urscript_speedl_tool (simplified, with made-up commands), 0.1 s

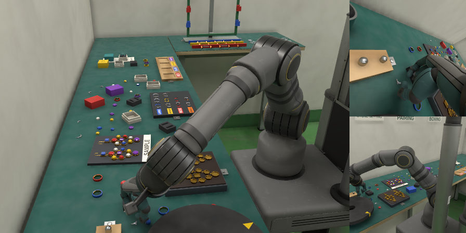R -82 483 506, 0 100 0, -62 0 78, 6, tips 15 26 91, 15 53 92, 5 36 62. Base. Camera 504, 0 45 90, 100 0 0

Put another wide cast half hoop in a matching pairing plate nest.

speedl(in_tool([0.002, -0.001, 0.026, 0.00, 0.00, 0.00]), a=5)
rq_move(237)
set_thumb([0.000, 0.000, 0.000])
set_index([0.000, 0.000, 0.000])
set_middle([0.000, 0.000, 0.000])
set_base([0.000, 0.000, 0.00])
